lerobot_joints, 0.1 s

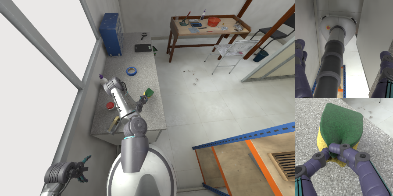R joints 118 59 -45 130 -146 -69 -56, -48 -495 83, -45 -78 -44, -87 50 0, 1, tips 0 -20 95, 8 -11 92, -8 -4 96. L joints 108 2 77 97 107 76 1, 272 -49 175, 0 0 -100, 0 -100 0, 83, tips 0 50 96, 8 -49 97, -8 -49 97. Torso joints 412. Camera -25 -68 766, -4 -52 -85, -100 8 0
{"right_j1.pos": 117.6, "right_j2.pos": 59.5, "right_j3.pos": -44.7, "right_j4.pos": 130.0, "right_j5.pos": -145.9, "right_j6.pos": -69.0, "right_j7.pos": -55.7, "right_grip.pos": 2, "right_thumb_x.pos": 0.0, "right_thumb_y.pos": -20.1, "right_thumb_z.pos": 94.7, "right_index_x.pos": 7.6, "right_index_y.pos": -10.7, "right_index_z.pos": 91.9, "right_middle_x.pos": -7.6, "right_middle_y.pos": -4.1, "right_middle_z.pos": 95.6, "left_j1.pos": 108.3, "left_j2.pos": 2.2, "left_j3.pos": 76.7, "left_j4.pos": 97.3, "left_j5.pos": 107.1, "left_j6.pos": 75.8, "left_j7.pos": 0.9, "left_grip.pos": 100, "left_thumb_x.pos": 0.0, "left_thumb_y.pos": 50.0, "left_thumb_z.pos": 96.0, "left_index_x.pos": 7.6, "left_index_y.pos": -49.3, "left_index_z.pos": 96.7, "left_middle_x.pos": -7.6, "left_middle_y.pos": -49.3, "left_middle_z.pos": 96.7, "t1.pos": 412.2}

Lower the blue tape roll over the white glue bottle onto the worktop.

{"right_j1.pos": 117.5, "right_j2.pos": 59.5, "right_j3.pos": -44.6, "right_j4.pos": 129.9, "right_j5.pos": -145.8, "right_j6.pos": -69.0, "right_j7.pos": -55.9, "right_grip.pos": 0, "right_thumb_x.pos": 0.0, "right_thumb_y.pos": 2.6, "right_thumb_z.pos": 84.8, "right_index_x.pos": 7.6, "right_index_y.pos": -20.5, "right_index_z.pos": 84.5, "right_middle_x.pos": -7.6, "right_middle_y.pos": -21.4, "right_middle_z.pos": 82.2, "left_j1.pos": 108.3, "left_j2.pos": 2.2, "left_j3.pos": 76.7, "left_j4.pos": 97.3, "left_j5.pos": 107.1, "left_j6.pos": 75.8, "left_j7.pos": 0.8, "left_grip.pos": 100, "left_thumb_x.pos": 0.0, "left_thumb_y.pos": 50.0, "left_thumb_z.pos": 96.0, "left_index_x.pos": 7.6, "left_index_y.pos": -49.3, "left_index_z.pos": 96.7, "left_middle_x.pos": -7.6, "left_middle_y.pos": -49.3, "left_middle_z.pos": 96.7, "t1.pos": 412.3}
